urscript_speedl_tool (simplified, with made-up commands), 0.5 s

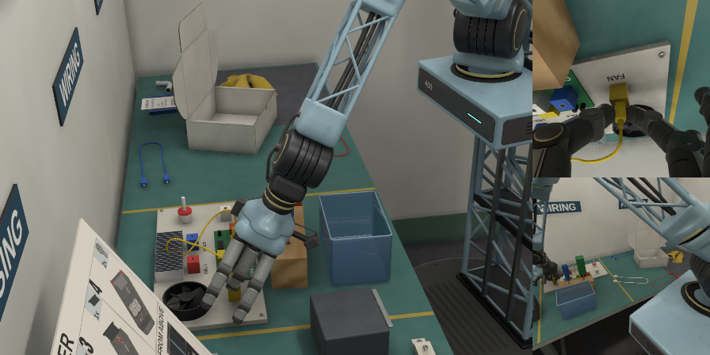R -98 829 1107, -47 88 3, -15 -5 -99, 10, tips 0 -19 175, 30 96 176, 0 15 178, -30 96 176. Base. Camera 893, -2 49 87, 100 5 0

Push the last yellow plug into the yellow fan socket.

speedl(in_tool([-0.005, 0.002, -0.018, 0.00, 0.00, 0.00]), a=5)
rq_move(223)
set_thumb([0.000, -0.010, 0.001])
set_index([0.000, 0.021, -0.010])
set_middle([0.000, 0.016, 0.001])
set_ring([0.000, 0.021, -0.010])
set_base([0.000, 0.000, 0.000])
